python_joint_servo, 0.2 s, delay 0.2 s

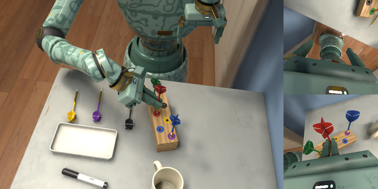R joints 54 34 -39 105 -122 82 -58, 537 -65 115, 14 77 -62, 98 -18 0, 6. L joints 162 11 -131 134 142 -48 96, 340 77 182, 0 0 -100, 0 -100 0, 110. Torso joints 207. Camera 1040 -156 818, -60 5 -80, 5 100 3
right.servo_j([0.942, 0.594, -0.684, 1.839, -2.132, 1.426, -1.009])
right.gripper.move(0.006)
left.servo_j([2.819, 0.184, -2.292, 2.347, 2.478, -0.838, 1.676])
left.gripper.move(0.110)
torso.move(0.207)

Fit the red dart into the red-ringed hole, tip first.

right.servo_j([0.884, 0.588, -0.700, 1.797, -2.129, 1.364, -1.058])
right.gripper.move(0.000)
